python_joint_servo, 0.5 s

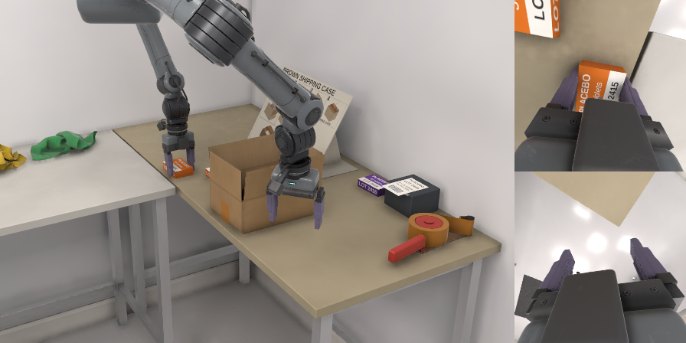R joints 72 55 -117 99 -43 -11 57, 395 -306 223, 4 13 -99, 95 -32 0, 94. L joints -34 50 -32 80 -15 -17 3, 59 420 19, 5 -8 -99, -85 -52 0, 65. Torso joints 776. Base. Camera 305 -1720 972, 0 91 -41, 100 0 1
right.servo_j([1.264, 0.966, -2.050, 1.723, -0.742, -0.197, 1.001])
right.gripper.move(0.094)
left.servo_j([-0.596, 0.873, -0.559, 1.395, -0.255, -0.292, 0.051])
left.gripper.move(0.065)
torso.move(0.776)
base.move(0.000, 0.000, 0.000)

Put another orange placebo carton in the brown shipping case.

left.servo_j([-0.801, 1.083, -0.467, 1.776, -0.210, -0.436, 0.186])
left.gripper.move(0.063)
